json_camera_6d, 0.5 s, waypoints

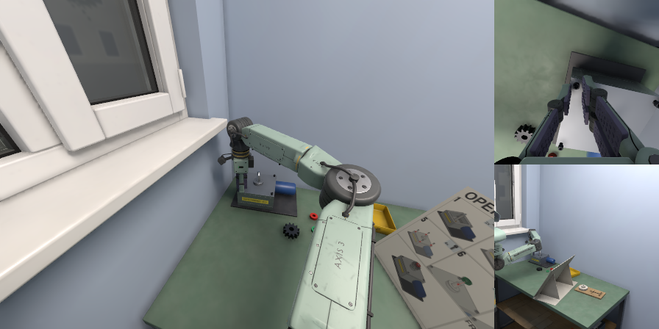R -22 91 694, 0 86 51, -2 -51 86, 16. Base. Camera 535, 0 -86 -51
{"arm": {"position": [-0.022, 0.091, 0.694], "rotation": [-1.000, 0.011, -0.011, -0.015, -0.515, 0.857], "gripper": 0.016}, "base": [0.000, 0.000, 0.000]}

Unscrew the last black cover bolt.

{"arm": {"position": [-0.027, 0.094, 0.689], "rotation": [-0.361, -0.480, 0.799, 0.932, -0.192, 0.306], "gripper": 0.015}, "base": [0.000, 0.000, 0.000]}
